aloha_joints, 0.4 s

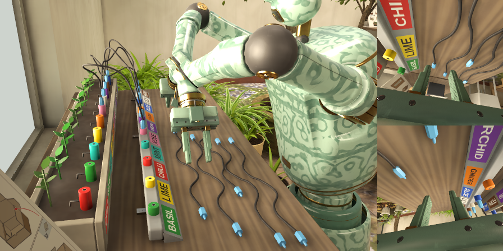R joints 142 17 -123 106 150 -126 29, 506 -199 77, 0 -64 -77, 100 0 -1, 36. L joints 138 23 -119 108 150 -133 34, 510 219 77, 1 64 -77, -100 1 0, 36. Torso joints 137. Base. Camera 660 893 437, -17 -91 -37, -98 18 1
[2.408, 0.393, -2.077, 1.883, 2.613, -2.324, 0.592, 0.33, 2.471, 0.296, -2.151, 1.855, 2.619, -2.194, 0.510, 0.33, 0.137, 0.000, 0.000, 0.000]

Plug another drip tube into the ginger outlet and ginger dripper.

[2.409, 0.389, -2.078, 1.880, 2.615, -2.324, 0.593, 0.33, 2.470, 0.300, -2.151, 1.856, 2.616, -2.193, 0.508, 0.33, 0.137, 0.007, 0.078, 0.000]
